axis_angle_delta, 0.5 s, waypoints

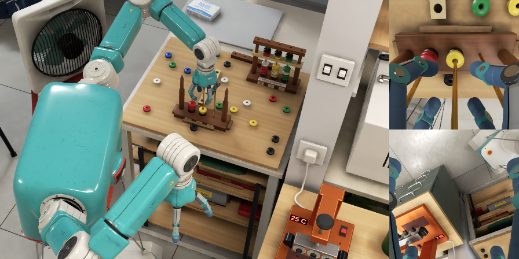R 349 -296 1197, 0 0 -100, 0 100 0, 126, tips 0 -73 123, 72 0 123, 0 72 123, -72 0 123. L 386 387 884, -1 0 -100, 89 46 -1, 47, tips 0 30 123, 30 0 123, 0 -30 123, -31 0 123. Base. Camera 402 -1031 2349, -2 65 -76, 100 6 3

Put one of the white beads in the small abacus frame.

right position: 0.0 0.0 0.0
left position: 0.6 1.1 8.9; gripper: 4.7; thumb: 0.0 0.0 0.0; index: 0.0 0.0 0.0; middle: 0.0 0.0 0.0; ring: 0.0 0.0 0.0
base: 0.0 0.0 0.0
